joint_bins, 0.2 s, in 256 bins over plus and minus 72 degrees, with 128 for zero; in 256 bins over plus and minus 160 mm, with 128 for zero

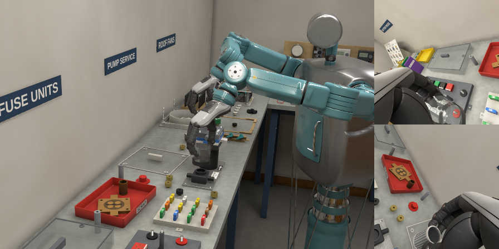R joints 122 15 -99 91 75 -78 79, 571 -13 242, 0 0 -100, 100 0 0, 22, tips 15 28 124, 23 66 125, 6 64 125. L joints 118 45 -96 74 68 -80 61, 662 360 252, 0 0 -100, -86 -50 0, 41, tips 15 -19 125, 24 -74 125, 6 -75 126. Torso joints 239. Base. Camera 953 1449 699, -21 -92 -32, -98 21 4

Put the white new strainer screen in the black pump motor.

121 115 127 115 124 132 125 19 128 128 128 128 128 128 128 128 128 128 128 128 128 128 128 128 69 128 128 128 128 128 128 128 128 128 128 128 128 128
